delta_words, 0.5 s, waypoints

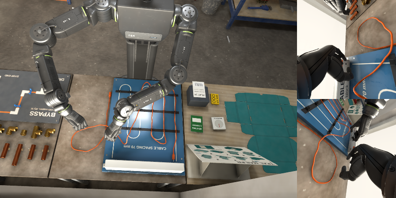R -271 1001 338, -11 94 -31, 94 0 -33, 12, tips 14 22 91, 15 57 91, 5 36 63, -8 34 55, -18 33 50. L -89 1022 296, 20 94 -27, 82 0 58, 13, tips 14 -22 91, 14 -57 91, 5 -36 63, -9 -34 56, -18 -33 49. Base. Camera 1137, 8 89 46, 100 -9 0

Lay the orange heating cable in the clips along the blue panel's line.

R left 60 down 95 near 38 tipnear 11 ccw 1 tipleft 4 close 1t500500500i499500501m500500500r500500500l500500500 L right 14 down 65 near 7 tipnear 8 ccw 3 tipright 6 open 1t501500500i500500500m500500500r500500500l500500500 B500500500
